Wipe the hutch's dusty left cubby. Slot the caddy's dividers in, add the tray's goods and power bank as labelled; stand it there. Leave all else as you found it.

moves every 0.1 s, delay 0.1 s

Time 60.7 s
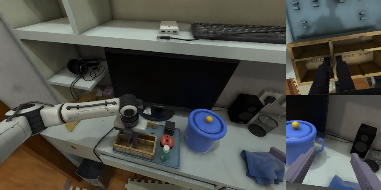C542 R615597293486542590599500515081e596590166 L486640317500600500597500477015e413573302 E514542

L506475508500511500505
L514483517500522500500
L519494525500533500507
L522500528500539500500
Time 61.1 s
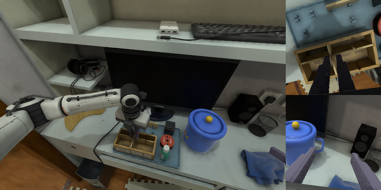C542 R615597293486542590599500515081e596590167 L491632323500600500589500454022e419568306 E514542

L521500528501540500500
L520501527501540500500
L519502525501540499500e523489508
L518502523501540499500
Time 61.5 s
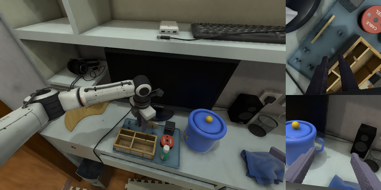C542 R615597293486542590599500515081e596590166 L500632335500600499546500411022e430564310 E514542

L516502521501539500503
L513502518501535500500
L511502514501528499500
L507502510501519499500
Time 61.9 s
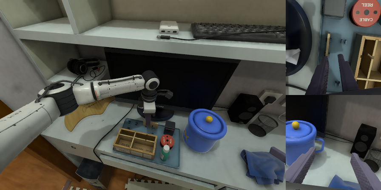C542 R615597293486542590599500515081e596590166 L506633344500600500493500400025e439562312 E514542

L504501506501512500500
L502500503501506500500
hold
hold
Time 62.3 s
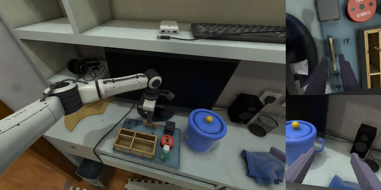C542 R615597293486542590599500515081e596590166 L508633346500600500477500403025e440561312 E514542

L500505499
L500511499
L500516500
L500518501
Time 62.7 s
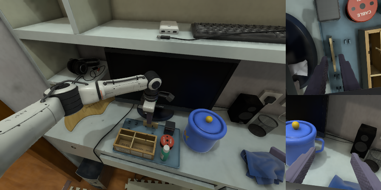C542 R615597293486542590599500515081e596590167 L508636346500600500477501403025e441562311 E514542

L500517500
L500512500500500500475
L500506500
hold
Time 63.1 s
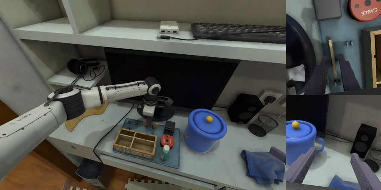C542 R615597293486542590599500515081e596590166 L507643346500600500477500403025e442566310 E514542

hold
hold
hold
L500499500
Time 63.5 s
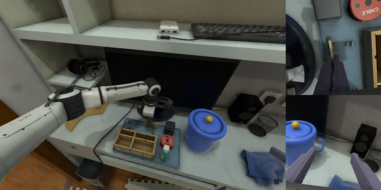C542 R615597293486542590599500515081e596590167 L508643346500600500477500403004e442566310 E514542

L500493500
L500484500
L500471500e497484506
L500461499499499500500
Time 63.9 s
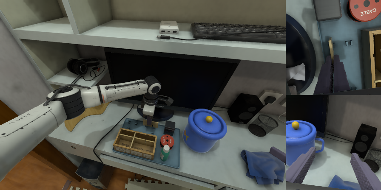C542 R615597293486542590599500515081e596590166 L508638346500600500477500403004e441562311 E514542

L498462494499492501500
L497471487499482501500
L495485478500469500500
L494496471500459500500
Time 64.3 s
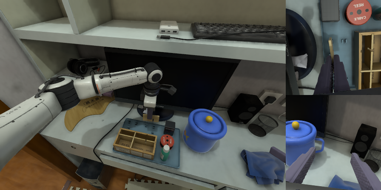C542 R615597293486542590599500515081e596590167 L507623342500600500497500400004e436558313 E514542

L493502467499455500500
L493502467499453500500e487510496
L492504466499452500500e487511495
L493505467499453500500e490513494
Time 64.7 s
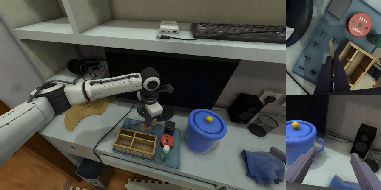C542 R615597293486542590599500515081e596590167 L504624328500600501561501421004e430563310 E514542

L494504471499458500500
L495504476499465500500
L496503483499475500500
L498502489499485500500
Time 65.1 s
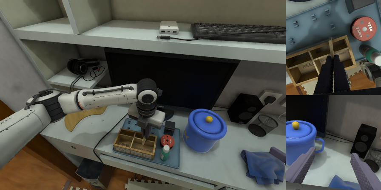C542 R615597293486542590599500515081e596590167 L501626316500600500595500468004e427569308 E514542

L500501495499493500500
hold
L500500500
hold
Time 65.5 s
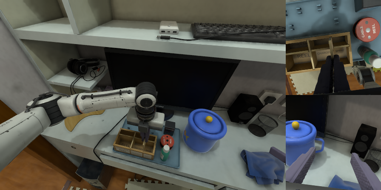C542 R615597293486542590599500515081e596590166 L501626314500600499597500478004e427569308 E514542

hold
L500502500
L500506499
L499509499
L500509500
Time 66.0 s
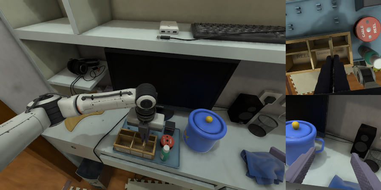C542 R615597293486542590599500515081e596590166 L501628313500600499597500477004e427570307 E514542

L500506501
hold
hold
hold
L500506500
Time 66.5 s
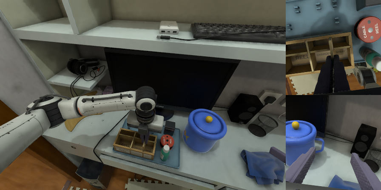C542 R615597293486542590599500515081e596590166 L501630314500600499597500478004e426571307 E514542

L500513500
L500519500
L500522500
L500520500501500500500
